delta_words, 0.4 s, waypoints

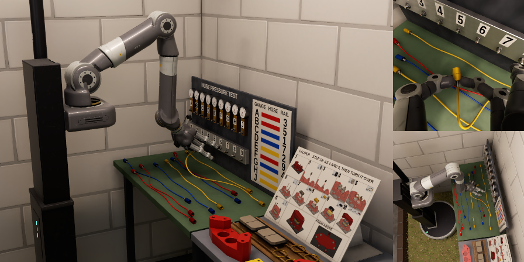R -8 708 2328, 45 72 53, 80 -5 -60, 9, tips 0 -20 159, 30 111 168, 0 13 160, -30 109 169. Base. Camera 830, 0 26 97, 100 1 0

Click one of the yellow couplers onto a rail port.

R right 35 up 2 near 46 tipaway 1 cw 16 tipleft 1 close 9t500513492i500495503m500481488r500498502 B500500500
